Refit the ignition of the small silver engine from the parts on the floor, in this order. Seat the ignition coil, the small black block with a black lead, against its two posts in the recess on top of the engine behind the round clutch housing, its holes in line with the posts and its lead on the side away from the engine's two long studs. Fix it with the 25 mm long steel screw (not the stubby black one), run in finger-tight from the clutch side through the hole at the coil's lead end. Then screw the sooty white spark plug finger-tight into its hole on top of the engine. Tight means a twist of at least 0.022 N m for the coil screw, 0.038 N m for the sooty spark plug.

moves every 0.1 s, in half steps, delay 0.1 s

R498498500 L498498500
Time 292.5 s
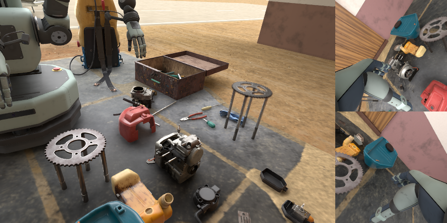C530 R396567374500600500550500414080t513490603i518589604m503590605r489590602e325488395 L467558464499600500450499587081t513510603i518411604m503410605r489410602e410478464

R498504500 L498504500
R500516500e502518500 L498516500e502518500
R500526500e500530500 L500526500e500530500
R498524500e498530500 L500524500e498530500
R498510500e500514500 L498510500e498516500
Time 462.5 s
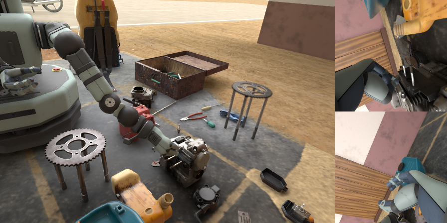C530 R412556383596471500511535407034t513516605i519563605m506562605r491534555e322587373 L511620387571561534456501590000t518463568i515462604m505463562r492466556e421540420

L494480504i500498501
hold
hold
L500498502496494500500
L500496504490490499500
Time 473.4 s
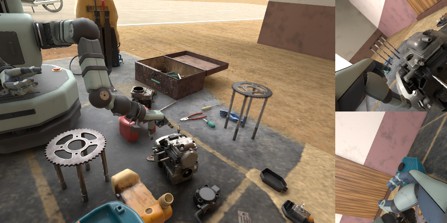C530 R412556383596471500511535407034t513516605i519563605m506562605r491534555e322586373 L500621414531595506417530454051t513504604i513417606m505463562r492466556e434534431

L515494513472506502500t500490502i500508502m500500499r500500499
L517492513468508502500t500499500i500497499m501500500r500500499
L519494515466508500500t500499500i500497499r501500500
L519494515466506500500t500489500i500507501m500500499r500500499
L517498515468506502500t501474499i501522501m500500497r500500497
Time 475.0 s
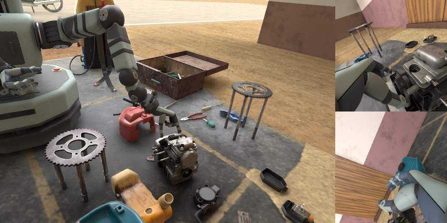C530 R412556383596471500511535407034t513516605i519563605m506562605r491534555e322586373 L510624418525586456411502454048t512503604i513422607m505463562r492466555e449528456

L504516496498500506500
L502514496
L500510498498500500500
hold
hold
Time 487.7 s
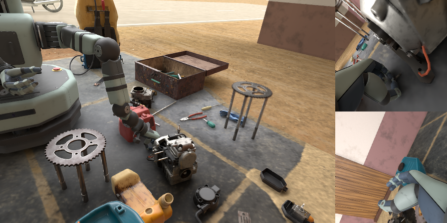C530 R412556383596471500511535407034t513516605i519563605m506562605r491534555e322586373 L491664438502600496408500462002t515472590i515452592m505463562r491466555e446552443

Lt501497498i501503498m500500498r500500498
Lm500500497
Li500504499r500500497
Lt500497499m500500497
L498494498i500503499r500500498
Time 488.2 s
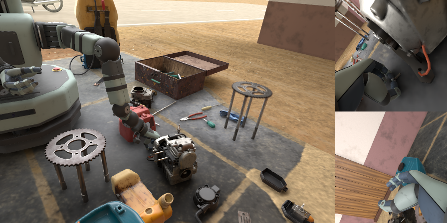C530 R412556383596471500511535407034t513516605i519563605m506562605r491534555e322586373 L491664438502600496408500462000t515471589i516453591m505463559r491466553e446552443

L498488500i501503499m500500497r500500498
L500484500t500496499i501504499
L500482502r500499498
L500480502t500495499i500504498m500499499
L502480500t501494498i501506497m500499498r500499498
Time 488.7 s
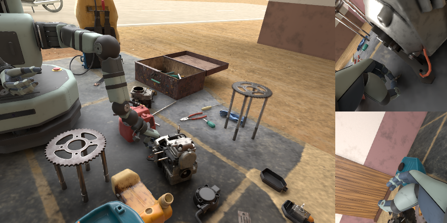C530 R412556383596471500511535407034t513516605i519563605m506562605r491534555e322586373 L491661438502600496408500462000t515470590i516454592m505463556r491465550e447548444

L500488500r500499498
Lm500500498
hold
hold
L502478500
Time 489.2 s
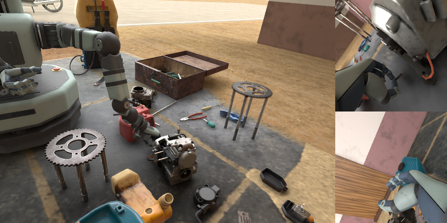C530 R412556383596471500511535407034t513516605i519563605m506562605r491534555e322586373 L491659438502600496408500462000t515470590i516454592m505463554r491464548e447547444

L502454500
L502434500
L502420498
L502412498
L506414498500500502500
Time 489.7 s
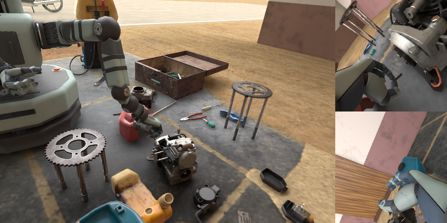C530 R412556383596471500511535407034t513516605i519563605m506562605r491534555e322586373 L492641437502600496408500462000t515470590i516454592m505463553r491464548e446530448

L522422495500494508500
L541434492499486514500
L555448487497482520500
L563462484495480522500
L555482479495486520500
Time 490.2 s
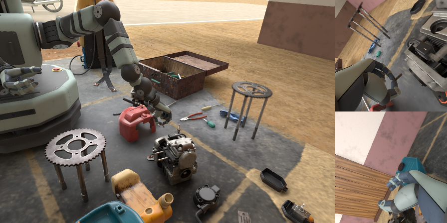C530 R412556383596471500511535407034t513516605i519563605m506562605r491534555e322586373 L503625434488599494414487451000t515470590i516454592m505463553r491464548e447524453

L544498474495492516500
L530510472495496512500
L522514473496500508500
L515514479
L511512485
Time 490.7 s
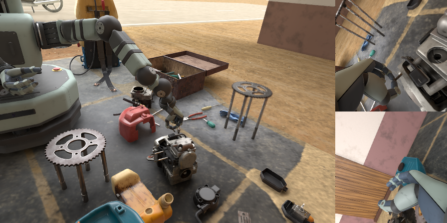C530 R412556383596471500511536407034t513516605i519563605m506562605r491534555e322586373 L511628427478597490418476448000t515470590i516454592m505463553r491464548e448536448

L507508490
L502506494
hold
L500500500
hold
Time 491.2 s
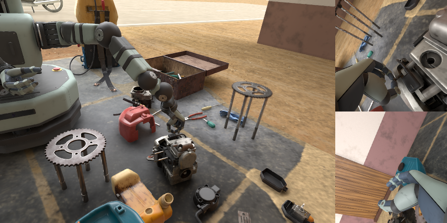C530 R412556383596471500511535407034t513516605i519563605m506562605r491534555e322586373 L512630426479597490418477449000t515470590i516454592m505463553r491464548e447539447

hold
L500494500
L500494498
L500494496
L502496494
L502496494
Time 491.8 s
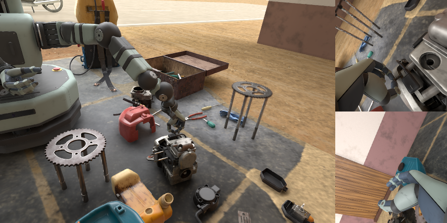C530 R412556383596471500511535407034t513516605i519563605m506562605r491534555e322586373 L513629425479597490418477448000t515470590i516454592m505463553r491464548e447540446

L500498494
hold
L500498500
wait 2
L500498498
L502498496
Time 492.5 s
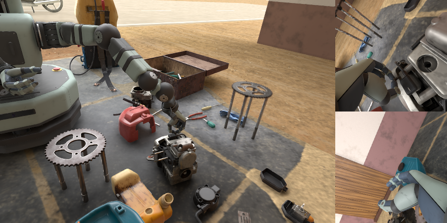C530 R412556383596471500511535407034t513516605i519563605m506562605r491534555e322586373 L513629424479597490418477449000t515470590i516454592m505463553r491464548e447540445

L502498494
L502496494
L500496494
L500498496
hold
